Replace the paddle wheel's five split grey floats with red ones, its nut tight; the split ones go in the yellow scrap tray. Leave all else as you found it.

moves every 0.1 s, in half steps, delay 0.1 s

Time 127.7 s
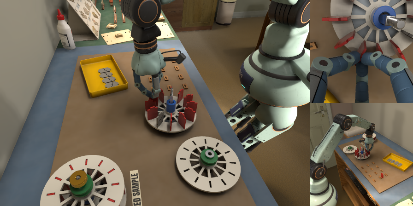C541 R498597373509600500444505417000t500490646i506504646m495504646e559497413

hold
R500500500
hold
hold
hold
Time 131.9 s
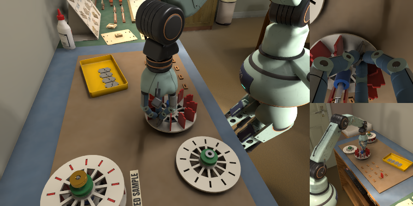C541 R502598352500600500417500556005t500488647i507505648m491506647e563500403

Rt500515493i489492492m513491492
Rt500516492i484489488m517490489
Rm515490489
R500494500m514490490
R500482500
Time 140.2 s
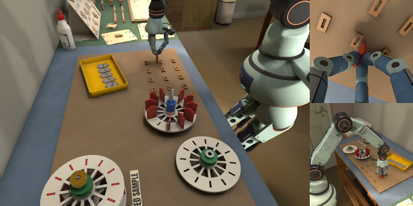C541 R501603455500600499401500483000t500490647i506505646m494504646e567483450

R501454461500504500500
R500454431500510500500
R499462403500516500500
R499472386500522500500
R500476384500524500500
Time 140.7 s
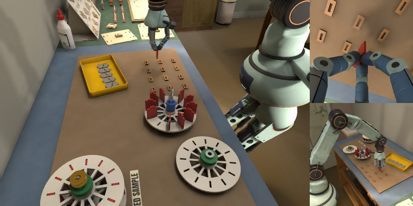C541 R501592437500600500400500492000t500490647i506505646m494505646e572479442

R502476385500526500500
R500476384498526499500
R498476383498526499500
R498476383499526502500
R499476386499526502500
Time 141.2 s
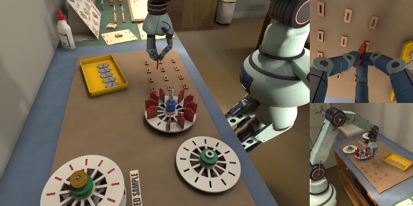C541 R502584402500600500402499519000t500490647i506505646m494505646e572480430

R500476384497528500500
R500478384498526499500
R500478384500526500500
R499478386499526502500
R500480387497526500500
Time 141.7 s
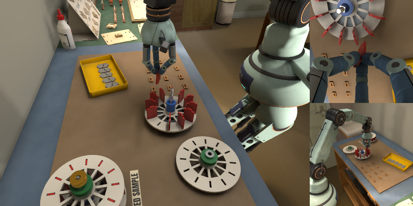C541 R502579373500600501409499541000t500490647i506505646m494505646e570486416

R500498401497522500500
R500526421499516502500
R500554448500512500500
R499576477
R499572494497502500500
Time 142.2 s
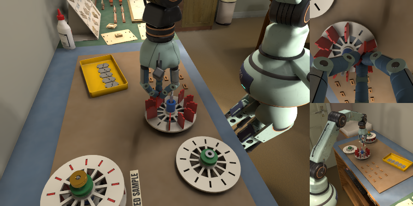C541 R502585352500600500417500555000t500490647i506504646m494505646e565496405

R500550500
R502528501
hold
hold
hold
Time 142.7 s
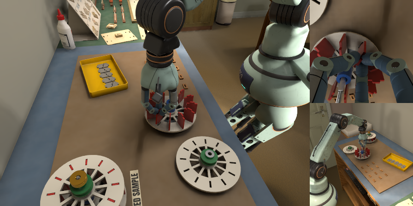C541 R503595352500600499417500556000t500490647i506505646m494505646e563498404

hold
R498500499501502498500
R496504502499504494500
R495508506495508489500
R496508505
R499508502
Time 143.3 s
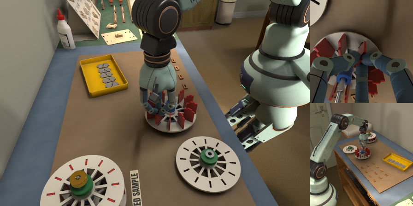C541 R502595353504600498419505559000t500490647i506505646m494505646e561500404

R500508500
R500508500
R500508500
R500508500
hold
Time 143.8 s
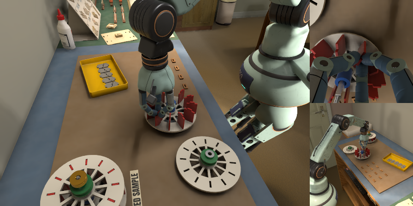C541 R502598353505600498419505559000t500490647i506505646m494505646e561501404

hold
hold
Rt500508496i492495495m509494495
Rt500501500i499499500m501499500
Rt500498500i502501500m498501500
Rt500496500i503502500m497502500
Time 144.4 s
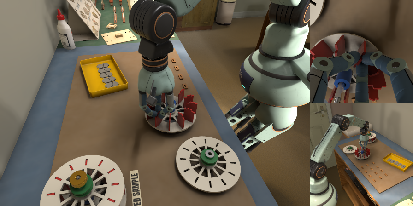C541 R502598353505600498419505559003t500488647i507505647m493505647e561501404

Rt500495499i505503499m495503499
Rt500495499i505502500m495502500
Rt500498499i505501500m496501500
hold
R500494500t500501500m498500500
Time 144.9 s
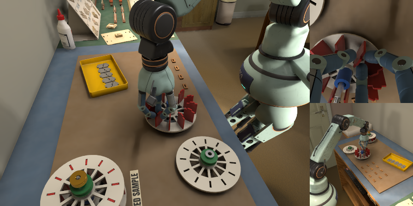C541 R502598353505600498419505559014t500483646i513507646m488508646e561501404

R500482500
R505468494500492500500
R517458483500472500500
R532464469499446502500
R547484455498422503500
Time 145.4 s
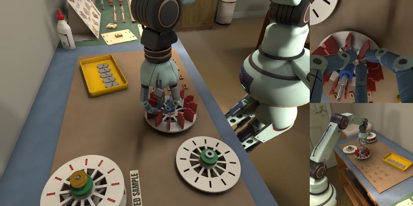C541 R505590349504600498409505540015t500484646i513508646m486508646e564498404

R557502445498404503500
R559512442498402503500
R558516441496398502500
R558518443499400502500
R558518443499400502500
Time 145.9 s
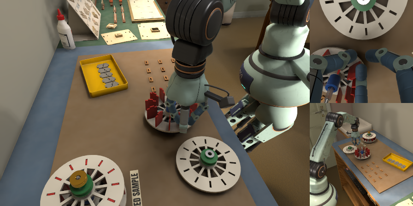C541 R521593334502600499413501450015t500484646i513508646m486508646e571497396

R557516445499402502500
R550512452499414502500
R535510466499440502500
R520506480499464502500
R509502491500484500500
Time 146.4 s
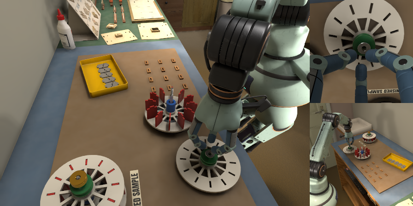C541 R533596323500600500463500407015t500484646i513508646m486508646e576498390

hold
hold
Ri501501501m500500501
Rt500488504i511506504m490506504
Rt500457505i537522505m463522505
Rt500430495i564537494m436537494
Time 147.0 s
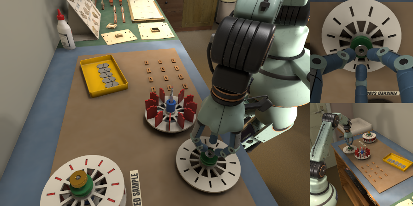C541 R533596323500600500465500406042t500470651i525514650m476514650e576499389

Rt500424479i567539482m433539482
Rt500448477i550529476m450529476
Rt500473482
Rt500492494
Rt500491492
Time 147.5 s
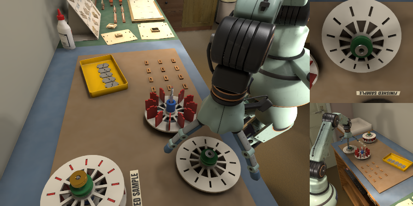C541 R533596323500600500465500406142t500398634i594554630m406554630e576498389

Rt500493493
hold
Rt500499499
R500502500t500505504i495497503m505497503
R500510500
R500522500t500505504i495497503m505497503
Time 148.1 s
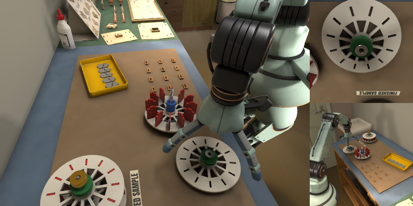C541 R533596323500600500465500406142t500394629i591552632m409552632e576499389

R501540498t500505504i496498503m504498503
R501554498t500504504
R500558497t500504504
R501552498t500501501i496498502m503498502
R500538500t500502501i499500500m501500500
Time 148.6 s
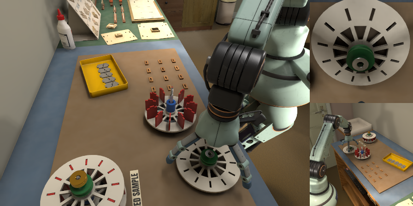C541 R533609322501600500465500406142t500400635i586550636m414550636e573505386

R500524500
R500508500
Ri501500500m499500500
hold
hold
Rt500503503i496497504m505497504
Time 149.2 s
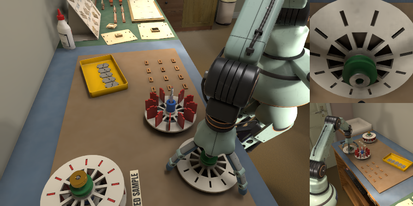C541 R533613322500600500465500406142t500402636i585549636m414549636e573506385

hold
Rt500504503i495497504m505497504
Rt500505504i495497504m504498504
Rt500505503i495497503m504498503
Rt500505503i495498503m505497503
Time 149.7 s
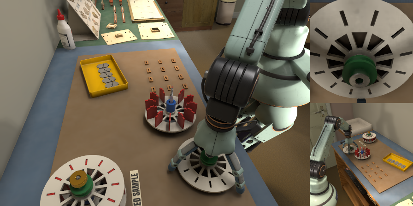C541 R533613322500600500465500406142t500409641i578545642m421546642e573506385

Rt500505503i496498503m506496504
hold
Rt500498499i497498503m499500500
Rt500500499i498499501m502499501
Rt500506502i492495503m509495504
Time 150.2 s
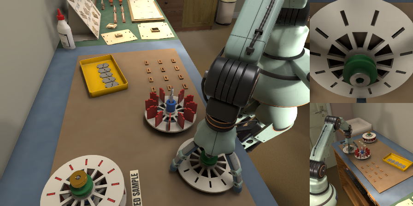C541 R533613322500600500465500406142t500410642i575544644m423544643e573506385

Rt500512505i484491506m517490507
R500498500t500514505i480489506m521488507
R500492500t500513505
R500482500m519489506
R500464500i483490506
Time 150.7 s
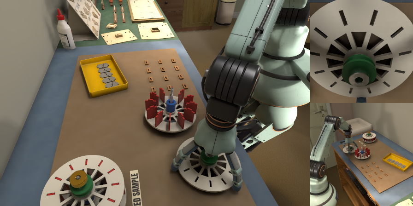C541 R533611322500600500465500406142t500412643i573542645m426543644e573505385

R500446500t500514505m518489506
R500430500
R499420502
R496418509
R490426520
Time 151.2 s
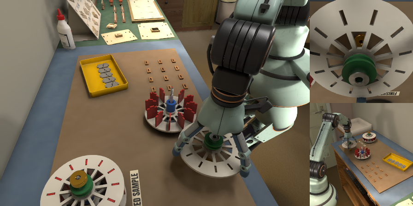C541 R533592323500600500465500406142t500412643i573542645m426543644e576497390

R480436538500502500500
R474452553
R468468565
R464480573
R463486575
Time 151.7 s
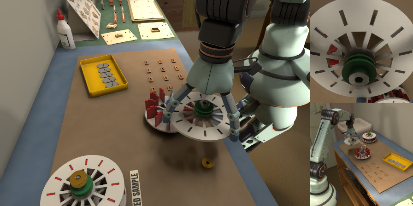C541 R525581338500600499464499407142t500412643i573542645m426543644e577489401

R463486575
R462486576
R463488575
R466496571
R469506559i481490506m517488506
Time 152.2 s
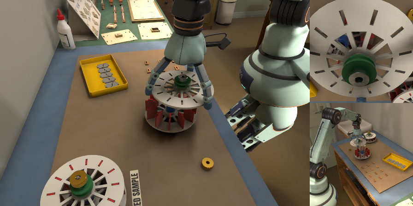C541 R515578358500600499464499407142t500412643i573542645m426543644e575484412

R478522544
R487530525
R493528513
R498518503
hold
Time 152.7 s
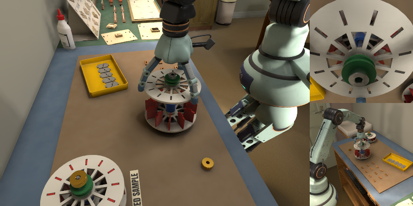C541 R512584365500600499464500407142t500412643i573542645m425542644e573485414

hold
Rt500513505i483489506
hold
R501500498
R501504498
R501506498501500498500
R500508500
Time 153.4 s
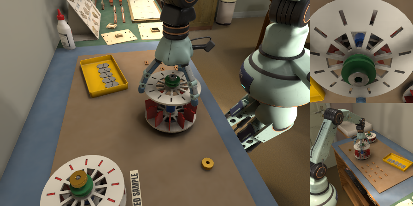C541 R512585364501600500464500407142t500411643i573542645m426542644e572485414

R500510500
R500510500
R500510500
R500510500
R500512500
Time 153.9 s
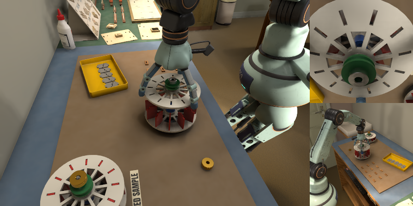C541 R512588364501600500464500407142t500411643i573542645m426542644e571486413

R500512500
R500510500
R500510500
R500510500
R500510500
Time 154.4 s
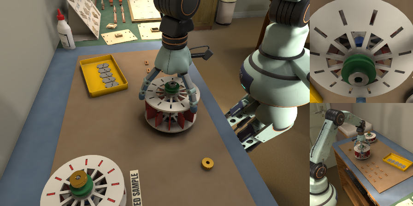C541 R512591364501600500464500407142t500411643i573542645m426542644e570487412

R500510500
R500510500
R500510500
R500510500
R500512500i482488506
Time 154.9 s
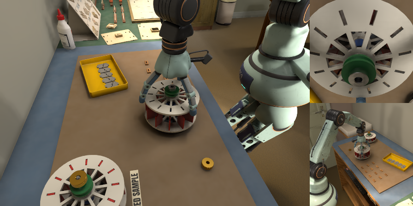C541 R512594364501600500464500407142t500411643i573542645m426542644e569488412

R500512500
R500510500
R502510501
R502510501
R499508502
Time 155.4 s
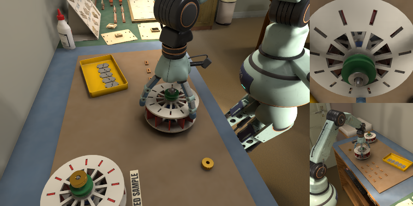C541 R512597364501600500464500407142t500411643i573541645m426542644e569489411

R499508502
R500506500
R502506501
hold
hold
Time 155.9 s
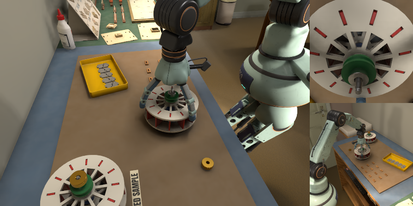C541 R512598364501600500464500407142t500411643i573541645m426542644e568490411

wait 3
Rt500507503i490494504m509494504
Rt500501500i499499500m501499500
Rt500498499i502501500m498501499
Rt500496497i503502499m497502498
Rt500492494i510506493m492505494
Rt500490493i513508489m487508489
Rt500494496i509506492m491505493
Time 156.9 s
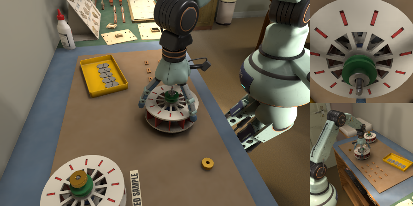C541 R512598364501600500464500407142t500405638i580545641m420546640e568490411

Ri504503496m497502497
Rt500501500m501500501
hold
R500494500i499500501
R500478500
R498456499
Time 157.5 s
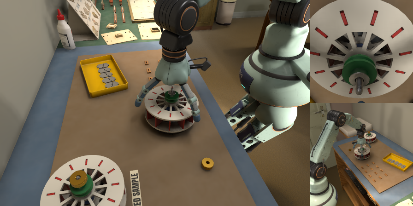C541 R512597364501600500464500407142t500402635i586550635m414549636e569489411

R498430499499500502500
R500424500
R502440501
R500464500
hold
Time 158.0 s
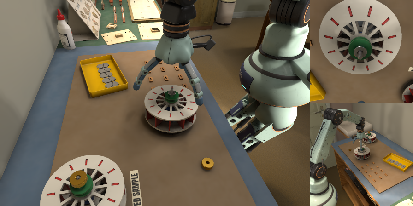C541 R512581365500600500464500407142t500402635i585550636m415549636e574484415

hold
R500500500
hold
R501500498t500509507i490494508m510494508
R502500494500496500500t500510508i489493509m511494509
R507500487500488500500t500511507i488493508m511493508
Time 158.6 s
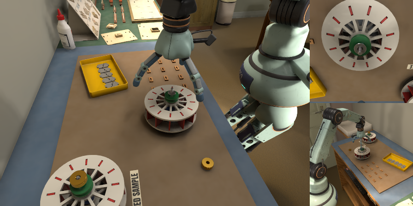C541 R512580364500600500464500407142t500406639i581548639m418547639e574484414

R511500481500480500500t500511506i488493505m512493505
R514500473500472500500t500510504i488493503m512493503
R517500463500462500500
R520500455500454500500t500506501i489493501m512493501
R524500450500450500500t500505500i489494500m511494500
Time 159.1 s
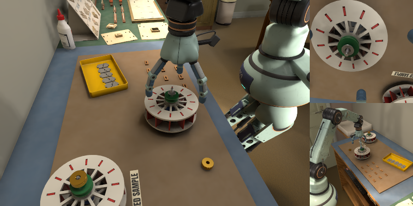C541 R516580357500600500490500401136t500421647i565537647m435537646e575485411

R527500448498446499500t500506500i490494500m510494500
R527500446498444499500t500510500i490494500m510494500
R526502447500444500500t500510500i490494500m511494500
R527502446500444500500t500510500i490494500m511494500
R527500446500444500500t500509500i490494500m510494500
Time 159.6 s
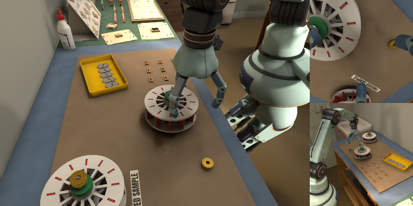C541 R523580342500600500541500409102t500434647i549528647m452528647e576488403

R527500446500444500500t500509500i490494500m510494500
R526502447498446499500t500509500i490494500m510494500
R526508450498446499500t500510500i490494500m510494500
R523516455500448500500t500510500i489494500m511494500
R519526460500450500500t500510500i489494500m511494500
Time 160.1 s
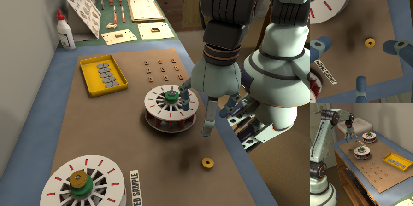C541 R530581328501600500581500441071t500448647i534520647m466519647e578493395

R515536469500452500500t500511500i490495500m509495500
R510546480498450499500t500512500i495497500m505497500
R505556489498446499500t500513500i497498500m503498500
R502558497500446500500t500513500
R500558500500448500500t500503499i495497499m505497499
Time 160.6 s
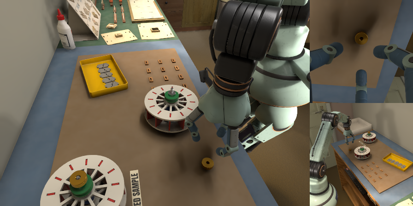C541 R533593322501600500599499486043t500466647i524514647m476514647e576499389

R500554500498450499500t500504500i499500500m501500500
R502548501500456500500t500503500
R500536500500466500500t500504500
R500526500500474500500i501500500
R499516502499484502500m499500500
